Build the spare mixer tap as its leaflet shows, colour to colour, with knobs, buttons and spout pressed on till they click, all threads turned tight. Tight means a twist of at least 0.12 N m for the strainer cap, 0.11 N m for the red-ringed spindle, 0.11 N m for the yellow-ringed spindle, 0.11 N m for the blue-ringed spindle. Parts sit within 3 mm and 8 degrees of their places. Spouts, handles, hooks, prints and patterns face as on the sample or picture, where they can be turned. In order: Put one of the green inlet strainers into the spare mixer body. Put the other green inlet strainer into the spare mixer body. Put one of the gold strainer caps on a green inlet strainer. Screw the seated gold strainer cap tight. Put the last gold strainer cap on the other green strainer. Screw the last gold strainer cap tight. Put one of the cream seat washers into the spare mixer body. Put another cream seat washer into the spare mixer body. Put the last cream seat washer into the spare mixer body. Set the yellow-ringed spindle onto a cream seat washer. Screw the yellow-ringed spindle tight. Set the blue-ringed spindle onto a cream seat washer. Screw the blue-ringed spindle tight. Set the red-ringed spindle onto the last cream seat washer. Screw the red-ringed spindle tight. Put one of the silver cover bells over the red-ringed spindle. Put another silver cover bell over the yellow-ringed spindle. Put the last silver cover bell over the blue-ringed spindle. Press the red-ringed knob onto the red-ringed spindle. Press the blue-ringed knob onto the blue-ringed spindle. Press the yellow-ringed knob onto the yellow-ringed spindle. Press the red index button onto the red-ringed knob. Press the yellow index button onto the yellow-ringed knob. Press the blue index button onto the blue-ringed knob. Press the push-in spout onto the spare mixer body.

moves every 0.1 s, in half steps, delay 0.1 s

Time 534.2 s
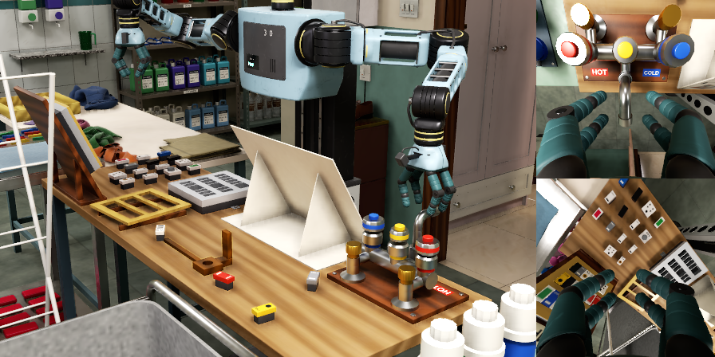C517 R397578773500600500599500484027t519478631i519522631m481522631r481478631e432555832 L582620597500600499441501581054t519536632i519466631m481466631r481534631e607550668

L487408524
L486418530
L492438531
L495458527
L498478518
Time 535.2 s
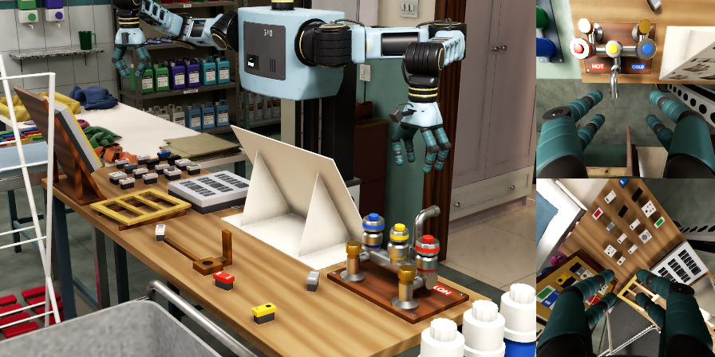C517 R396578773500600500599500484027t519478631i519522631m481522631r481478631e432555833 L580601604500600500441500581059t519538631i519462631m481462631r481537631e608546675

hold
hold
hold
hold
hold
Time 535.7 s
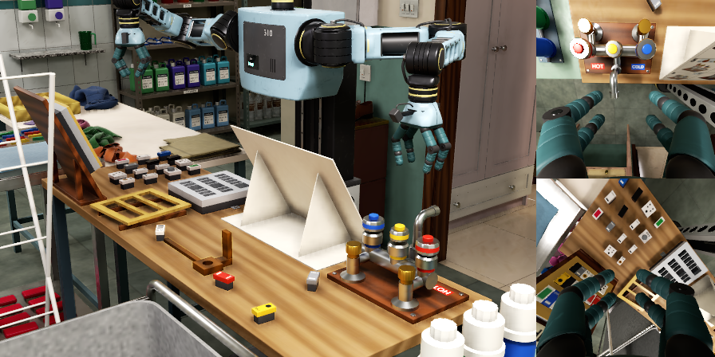C517 R396578773500600500599500484027t519478631i519522631m481522631r481478631e432555833 L580601604500600500441500581059t519538631i519462631m481462631r481537631e608546675

hold
hold
hold
hold
hold
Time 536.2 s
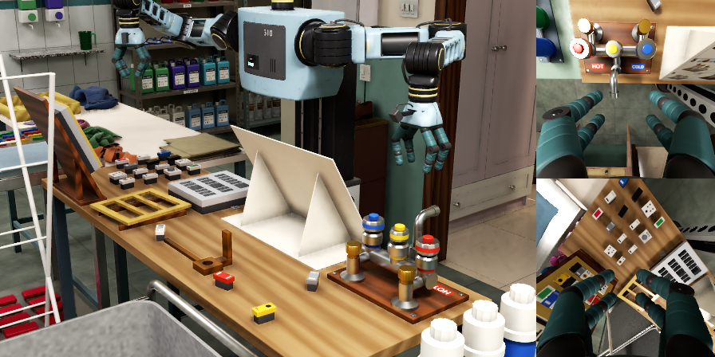C517 R396578773500600500599500484027t519478631i519522631m481522631r481478631e432555833 L580601604500600500441500581059t519538631i519462631m481462631r481537631e608546675

done
